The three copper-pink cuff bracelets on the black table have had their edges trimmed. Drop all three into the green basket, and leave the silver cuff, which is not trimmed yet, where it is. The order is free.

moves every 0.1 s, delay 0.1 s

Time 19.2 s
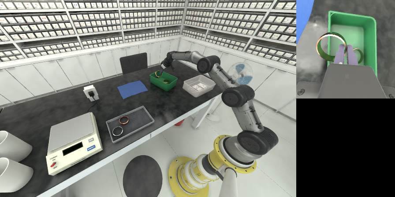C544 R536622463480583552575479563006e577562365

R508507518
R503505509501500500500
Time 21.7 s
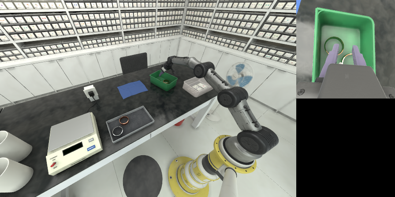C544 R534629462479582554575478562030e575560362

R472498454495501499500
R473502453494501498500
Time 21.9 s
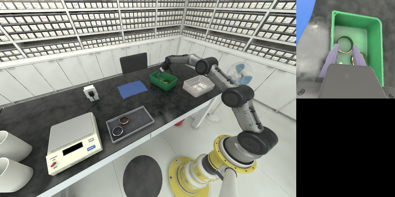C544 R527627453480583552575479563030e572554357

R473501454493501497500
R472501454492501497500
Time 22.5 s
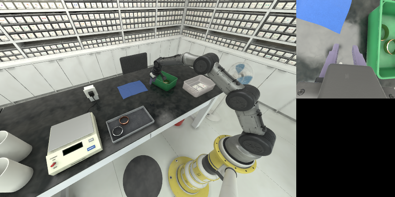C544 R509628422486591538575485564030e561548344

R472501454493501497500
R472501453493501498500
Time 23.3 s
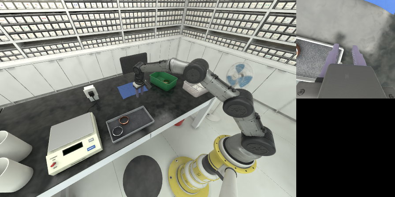C544 R484628381494598517576493565030e545550329

R473504454492501498500
R473508454492501497500
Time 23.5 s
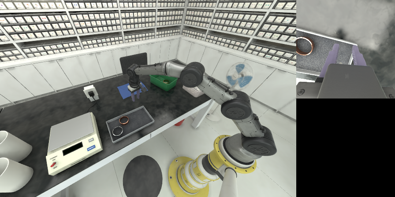C544 R477629370496599511576495564030e541554326

R474512457493500498500
R480521465494500498500
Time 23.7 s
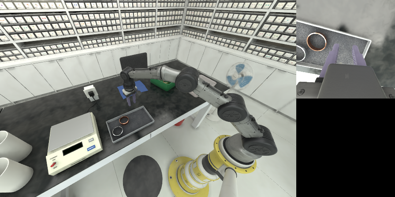C544 R471631360498600506577498564030e536559323

R486528476495501499500
R492527487
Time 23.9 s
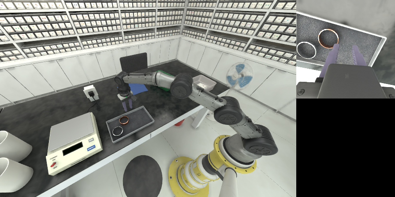C544 R467636353500600502577499564030e533564322

R497521496499500500500
R500512500
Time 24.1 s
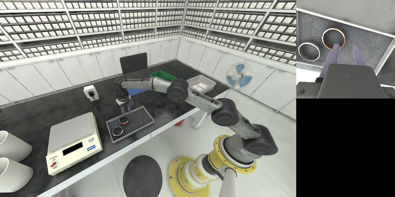C544 R466642351500600500577500564030e532566322

hold
hold
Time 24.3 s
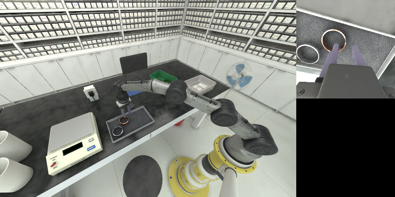C544 R466644351500600500577500564030e531566322

hold
R499512501
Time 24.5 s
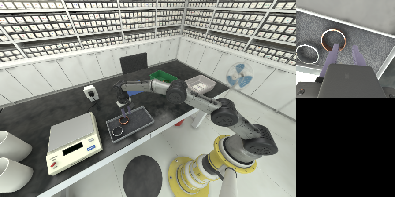C544 R466644351500600500577500564030e532566322

R499523501
R500524500
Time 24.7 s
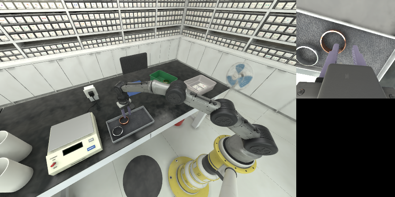C544 R466649351500600500577500564030e531569323

R500517500500500500470
R500511500
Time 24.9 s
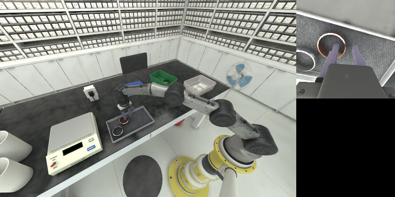C544 R466653351500600500577500564028e530571323

R500505501
hold
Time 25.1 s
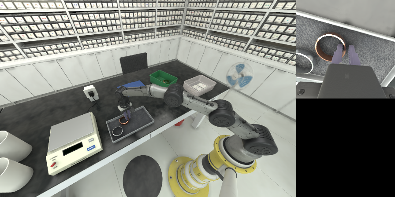C544 R466654351500600500577500564005e530572323

R500500500
hold
hold
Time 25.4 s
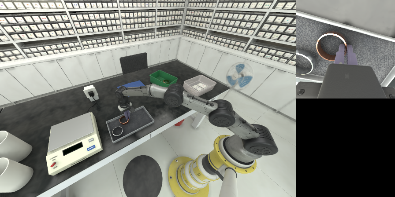C544 R466654351500600500577500564005e530572323

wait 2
R500489500
R500476500
R502462503
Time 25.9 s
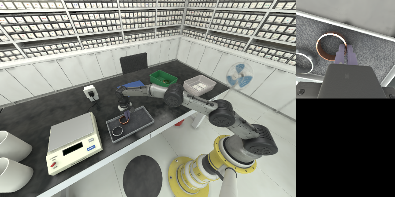C544 R466651351500600500577500564005e531569323

R507456508
R515456518501500501500
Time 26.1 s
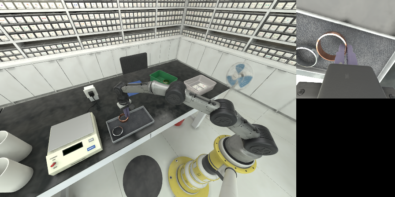C544 R467642352500600500577500564005e533564323

R523463526502500501500
R529472534503500501500
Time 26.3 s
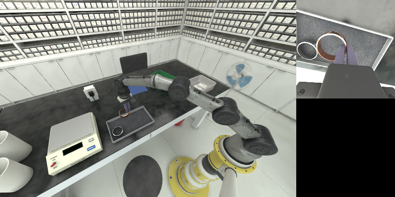C544 R471633357499600501577500564005e537557325

R533482538503500500500
R535490540503500501500
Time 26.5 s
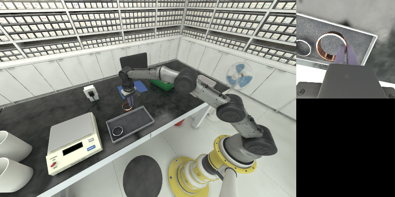C544 R478627365498600503577499564005e542552328

R536495541503500501500
R536498542503500501500
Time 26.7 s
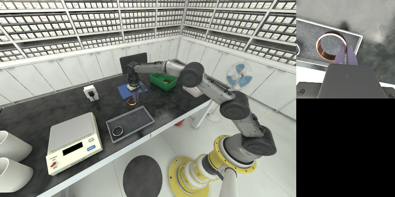C544 R486625374497600505577499564005e548548331

R536499542504500501500
R536500541504500501500
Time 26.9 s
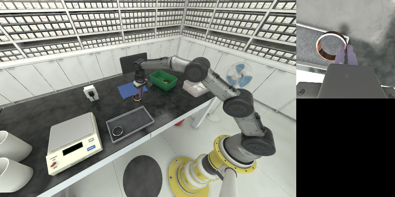C544 R494625383496600508577498564005e553546335

R535500541503500501500
R535500542503500501500
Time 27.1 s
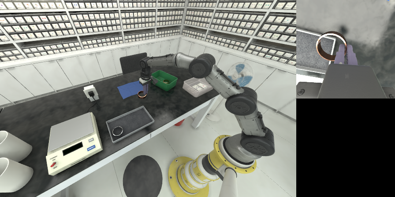C544 R502625392496599510577497564005e558545338

R536500542503500501500
R536500541504500501500
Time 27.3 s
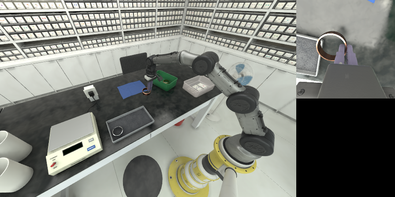C544 R510625401495599512577496564005e562545342

R536500541504500501500
R536499542503500501500
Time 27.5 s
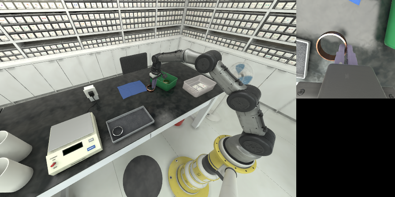C544 R518625410494599515577495564005e566545346

R535499542503500501500
R535500541503500501500
